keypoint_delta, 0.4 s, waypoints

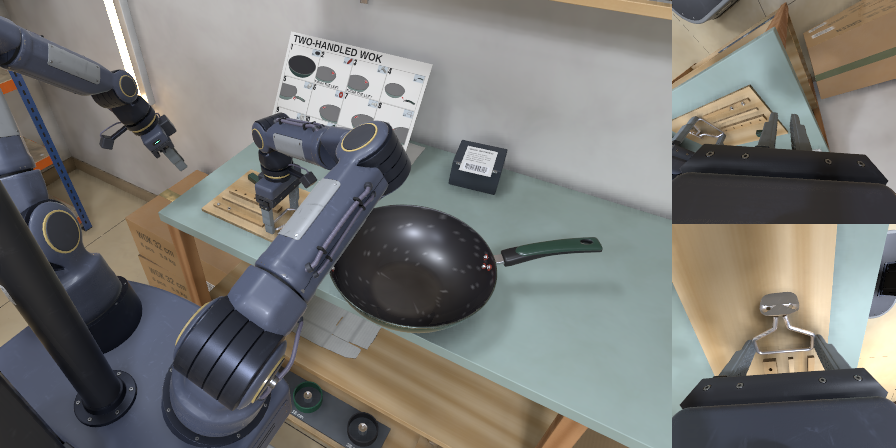R -123 723 824, 0 100 0, -52 0 -85, 84. L -370 642 927, 34 92 18, -47 0 88, 18. Base. Camera 746, 0 67 74, 100 0 0

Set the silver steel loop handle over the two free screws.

R500483500496500495502499505 L500500500 B500500500
